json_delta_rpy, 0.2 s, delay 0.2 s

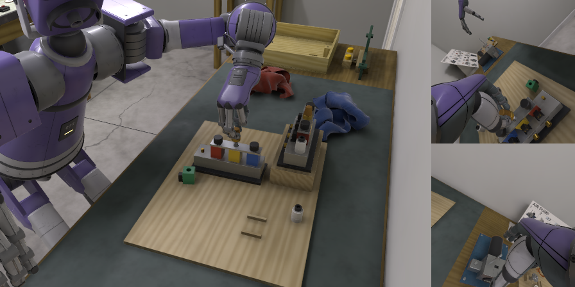R 417 -375 248, 0 0 -100, 100 0 0, 96, tips 15 -12 123, 21 106 124, 4 106 125, -13 107 122. L 437 139 126, 15 2 -99, -9 100 0, 9, tips 16 -34 124, 24 -58 125, 7 -59 125, -10 -42 56. Base. Camera 790 -486 603, -44 68 -58, 84 55 0

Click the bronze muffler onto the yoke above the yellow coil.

{"left": {"position": {"x": 0.3, "y": 0.7, "z": -4.1}, "rotation": {"roll": -0.6, "pitch": -0.4, "yaw": 0.0}, "grip": 0.00, "thumb": {"thumb_x": 0.1, "thumb_y": -7.4, "thumb_z": -3.1}, "index": {"index_x": -1.0, "index_y": 3.4, "index_z": -1.2}, "middle": {"middle_x": -0.4, "middle_y": 3.4, "middle_z": -2.0}, "ring": {"ring_x": -0.5, "ring_y": -1.3, "ring_z": -0.6}}}
